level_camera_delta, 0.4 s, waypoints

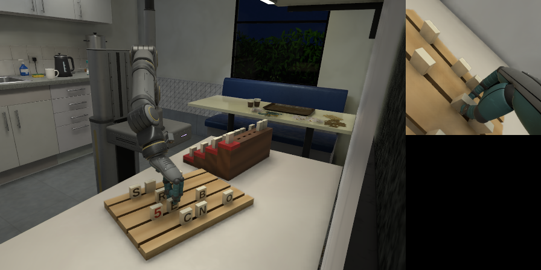R -62 369 568, 0 100 0, 68 0 -73, 2, tips 13 28 104, 13 49 105, 5 37 58. Base. Camera 1274, 1 32 95, 100 -4 0

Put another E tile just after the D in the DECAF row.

R516446513500488500498t501507498i501494497m500500497 B500500500
